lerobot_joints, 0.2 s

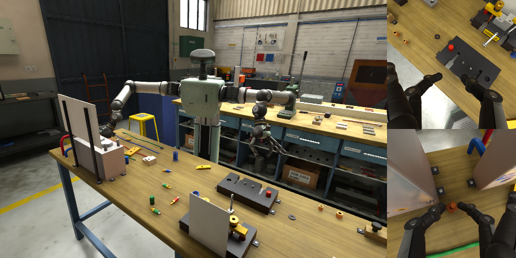R joints 107 77 -126 101 -48 -31 -136, 575 -560 51, 50 -34 -80, -48 -88 8, 22, tips 0 -21 145, 23 102 129, 0 19 147, -23 102 129. L joints 119 86 -108 120 -78 -21 -129, 524 494 190, 53 21 -82, 37 -93 0, 35, tips 0 27 145, 23 -102 129, 0 -26 146, -23 -102 129. Torso joints 716. Base. Camera 1490 493 655, -87 -34 -35, -37 93 2
{"right_j1.pos": 107.2, "right_j2.pos": 77.0, "right_j3.pos": -125.9, "right_j4.pos": 101.5, "right_j5.pos": -48.2, "right_j6.pos": -30.6, "right_j7.pos": -135.8, "right_grip.pos": 18, "right_thumb_x.pos": 0.0, "right_thumb_y.pos": -20.6, "right_thumb_z.pos": 144.7, "right_index_x.pos": 23.0, "right_index_y.pos": 102.4, "right_index_z.pos": 129.1, "right_middle_x.pos": 0.0, "right_middle_y.pos": 19.4, "right_middle_z.pos": 146.8, "right_ring_x.pos": -23.0, "right_ring_y.pos": 102.4, "right_ring_z.pos": 129.1, "left_j1.pos": 119.3, "left_j2.pos": 86.1, "left_j3.pos": -108.2, "left_j4.pos": 119.6, "left_j5.pos": -77.6, "left_j6.pos": -21.0, "left_j7.pos": -128.6, "left_grip.pos": 28, "left_thumb_x.pos": 0.0, "left_thumb_y.pos": 27.2, "left_thumb_z.pos": 144.7, "left_index_x.pos": 23.0, "left_index_y.pos": -102.4, "left_index_z.pos": 129.2, "left_middle_x.pos": 0.0, "left_middle_y.pos": -25.6, "left_middle_z.pos": 146.2, "left_ring_x.pos": -23.0, "left_ring_y.pos": -102.4, "left_ring_z.pos": 129.2, "t1.pos": 716.5, "forward.pos": 0.0, "left.pos": 0.0, "turn_left.pos": 0.0}

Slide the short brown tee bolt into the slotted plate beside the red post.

{"right_j1.pos": 107.2, "right_j2.pos": 77.0, "right_j3.pos": -125.9, "right_j4.pos": 101.5, "right_j5.pos": -48.3, "right_j6.pos": -30.6, "right_j7.pos": -135.8, "right_grip.pos": 10, "right_thumb_x.pos": 0.0, "right_thumb_y.pos": -17.1, "right_thumb_z.pos": 144.6, "right_index_x.pos": 23.0, "right_index_y.pos": 102.5, "right_index_z.pos": 129.0, "right_middle_x.pos": 0.0, "right_middle_y.pos": 13.6, "right_middle_z.pos": 146.8, "right_ring_x.pos": -23.0, "right_ring_y.pos": 102.5, "right_ring_z.pos": 129.0, "left_j1.pos": 119.3, "left_j2.pos": 86.1, "left_j3.pos": -108.2, "left_j4.pos": 119.5, "left_j5.pos": -77.6, "left_j6.pos": -21.0, "left_j7.pos": -128.6, "left_grip.pos": 28, "left_thumb_x.pos": 0.0, "left_thumb_y.pos": 27.9, "left_thumb_z.pos": 144.6, "left_index_x.pos": 23.0, "left_index_y.pos": -102.6, "left_index_z.pos": 129.1, "left_middle_x.pos": 0.0, "left_middle_y.pos": -25.7, "left_middle_z.pos": 146.2, "left_ring_x.pos": -23.0, "left_ring_y.pos": -102.6, "left_ring_z.pos": 129.1, "t1.pos": 716.5, "forward.pos": -0.1, "left.pos": -0.2, "turn_left.pos": 0.0}
